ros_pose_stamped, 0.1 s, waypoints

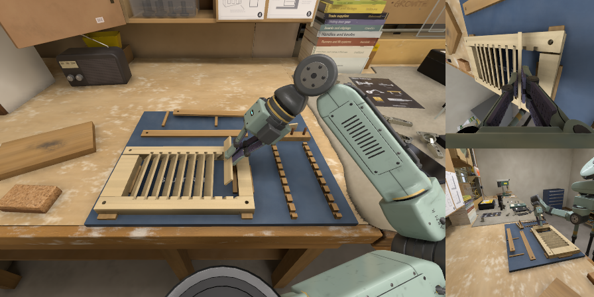R 573 -25 89, 0 58 -81, 0 -81 -58, 5. Base. Head 0 44. Camera 238 0 432, 72 0 -69, 0 -100 0
pose: {position: {x: 0.5733, y: -0.0247, z: 0.0889}, orientation: {x: -0.952, y: -0.001, z: 0.001, w: 0.307}}
gripper: {position: 0.0051}
base: {forward: 0.0000, left: 0.0000, turn_left: 0.000}
head: {pan: 0.001, tilt: 0.767}

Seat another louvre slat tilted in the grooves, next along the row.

pose: {position: {x: 0.5554, y: -0.0347, z: 0.0819}, orientation: {x: -0.930, y: -0.001, z: 0.001, w: 0.369}}
gripper: {position: 0.0000}
base: {forward: -0.0001, left: -0.0003, turn_left: 0.000}
head: {pan: 0.002, tilt: 0.767}
